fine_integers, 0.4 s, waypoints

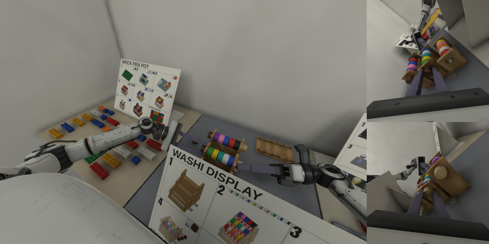R 473 -14 83, -28 94 -19, 58 1 -81, 31. L 477 147 88, 31 -89 -33, -74 0 -67, 31. Base. Camera 141 44 514, 67 39 -63, 51 -86 0
47315,-1376,8251,-16010,-7570,-2218,3070,47662,14711,8807,12491,-20226,16375,3070,0,0,0

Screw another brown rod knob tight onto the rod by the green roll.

47574,-1441,8157,-16095,-7304,-2033,1971,48137,14663,8635,12426,-20431,16633,1990,15,-5,0
